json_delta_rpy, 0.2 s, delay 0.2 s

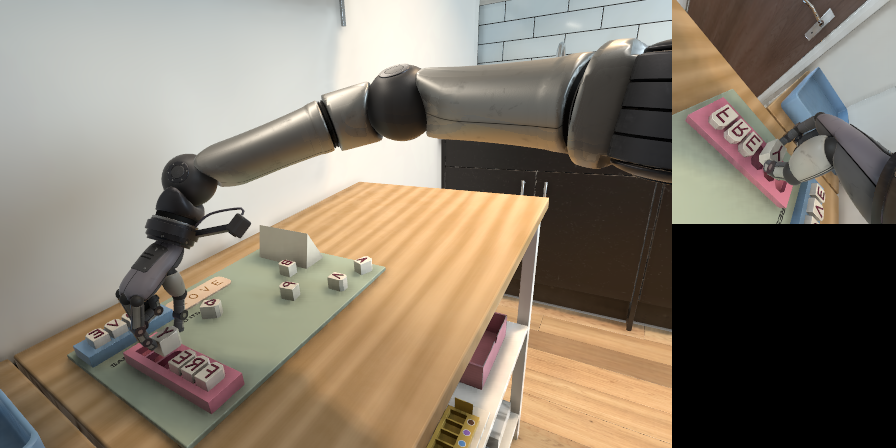R 555 -368 68, 0 0 -100, 69 72 0, 15, tips 13 21 104, 13 58 105, 6 38 53, -8 36 48. Base. Camera 381 78 354, -13 -92 -36, -98 17 -10

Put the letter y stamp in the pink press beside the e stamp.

{"arm": {"position": {"x": -0.2, "y": 0.0, "z": -1.9}, "grip": 0.00}}
